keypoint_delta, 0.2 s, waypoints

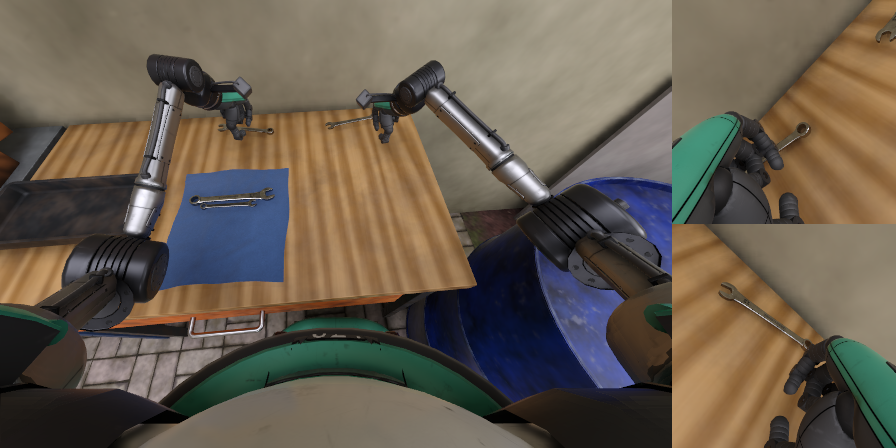R 121 432 522, 1 100 0, -21 0 98, 12, tips 17 28 107, 18 66 108, 6 43 74, -10 40 66, -22 39 60. L -241 408 506, 0 100 -1, -15 -1 -99, 13, tips 17 -27 106, 18 -66 107, 6 -43 74, -10 -41 66, -21 -40 60. Base. Head 0 54. Camera 1284, 0 88 48, 100 0 0

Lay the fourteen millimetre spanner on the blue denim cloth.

R500500500499500504501500496t500500500i500500500m500500500r500500500l501500499 L485506524500501498500501507t500500500i500499500m500500500r500500500l500500500 B500500500
